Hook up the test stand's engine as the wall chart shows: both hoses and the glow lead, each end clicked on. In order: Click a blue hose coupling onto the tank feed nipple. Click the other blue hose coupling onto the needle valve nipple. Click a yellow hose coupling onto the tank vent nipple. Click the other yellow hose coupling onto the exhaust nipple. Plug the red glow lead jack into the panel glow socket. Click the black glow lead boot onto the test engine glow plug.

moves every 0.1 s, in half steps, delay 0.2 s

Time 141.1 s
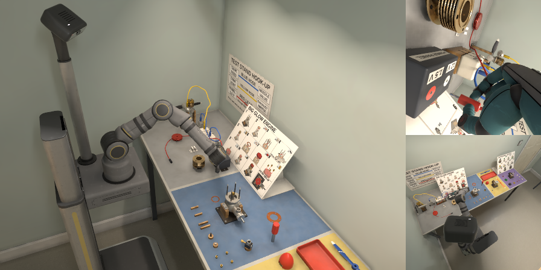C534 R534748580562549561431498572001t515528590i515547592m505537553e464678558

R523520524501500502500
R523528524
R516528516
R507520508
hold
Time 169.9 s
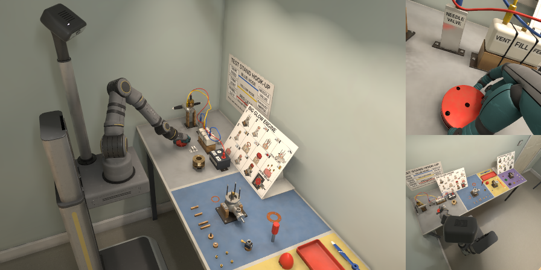C534 R480772628495590542599500511040t512502603i513572600m505537558e412668586

hold
hold
R502496499t501520497i502480497m500500498
hold
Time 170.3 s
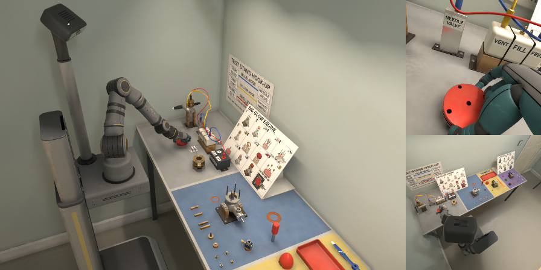C534 R480771628495590542599500511039t513504602i513574599m505537555e412667585

hold
Rm500501499
R498500501500506500500
R496500505500514500500
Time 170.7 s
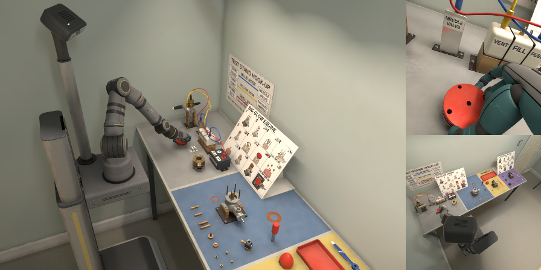C534 R480770628495590542599500511039t513504601i513574599m505537554e412667585

R493500508498524501500
R492498514498534501500
R491498517500542500500
R487498519500546500500
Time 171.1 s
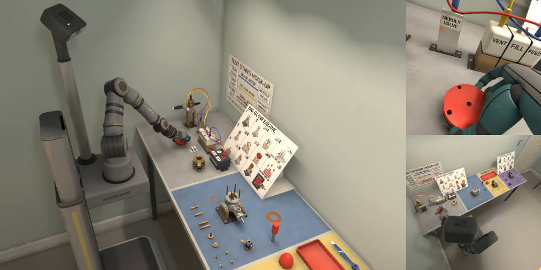C534 R479770629499591542600500502040t512503601i514573599m505538553e409668586

R486498520500548500500
R485498522500550500500
R485500522499550498500
R485500522499550498500
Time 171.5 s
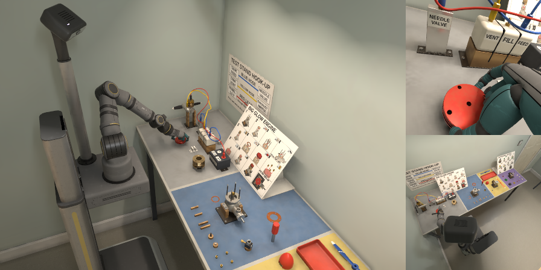C534 R477770632509591541597501476040t512503601i514573599m505538553e397675590

R487500521499548498500
R487498521500548500500
R487498521500548500500
R487498521500550500500
